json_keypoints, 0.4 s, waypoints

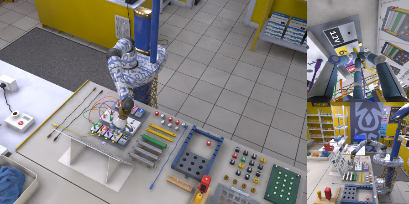R 627 268 916, 27 -21 -94, 70 -63 34, 8, tips 0 -12 146, 10 6 146, -10 6 146. Base. Camera 1516 963 2382, -62 -31 -72, -49 87 4
{"arm": {"points": [595.1, 293.8, 1028.8, 617.4, 276.7, 911.3, 636.8, 259.4, 920.8], "thumb": [0.0, -11.8, 146.4], "index": [10.5, 5.7, 146.3], "middle": [-10.1, 6.0, 146.3]}, "base": [0.0, 0.0, 0.000]}

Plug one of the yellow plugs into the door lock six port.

{"arm": {"points": [619.4, 274.2, 1028.6, 618.8, 275.4, 907.8, 638.8, 257.6, 910.5], "thumb": [0.0, -11.9, 146.4], "index": [9.5, 5.7, 146.3], "middle": [-9.7, 6.0, 146.2]}, "base": [-0.1, -0.2, 0.000]}
